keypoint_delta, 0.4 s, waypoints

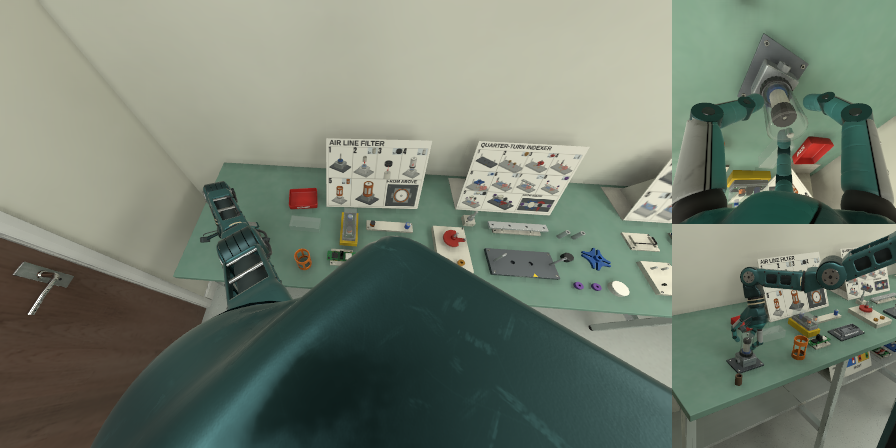R -344 760 388, 1 97 25, 5 -25 97, 54, tips 0 -35 152, 30 17 152, -31 18 153. Base. Camera 1718, 0 87 50, 100 0 0

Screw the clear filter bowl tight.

R523499511515502501392500456t500500500i500500500m500500500 B500500500
